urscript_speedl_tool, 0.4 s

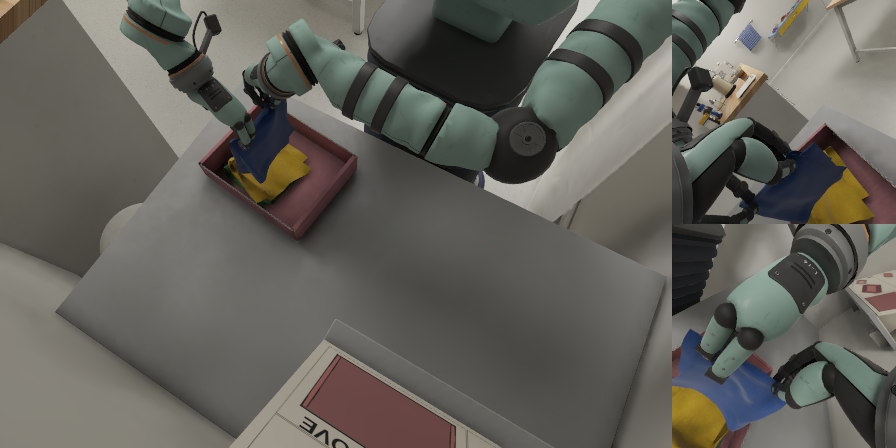R -175 601 394, 0 100 0, 70 -1 -71, 0, tips 14 37 102, 18 49 104, 3 49 104. L -130 602 457, 0 100 0, 82 0 -57, 0, tips 13 -37 102, 18 -49 104, 4 -49 104. Base. Camera 1598, -3 93 36, 100 3 0

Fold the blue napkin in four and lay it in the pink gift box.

speedl(in_tool([-0.016, -0.095, 0.012, 0.00, 0.00, 0.00]), a=5) # right
rq_move(255) # right
set_thumb([0.000, 0.000, 0.000]) # right
set_index([0.000, 0.000, 0.000]) # right
set_middle([0.000, 0.000, 0.000]) # right
speedl(in_tool([0.005, -0.097, 0.012, 0.00, 0.00, 0.00]), a=5) # left
rq_move(255) # left
set_thumb([0.000, 0.000, 0.000]) # left
set_index([0.000, 0.000, 0.000]) # left
set_middle([0.000, 0.000, 0.000]) # left
set_base([0.000, 0.000, 0.000])
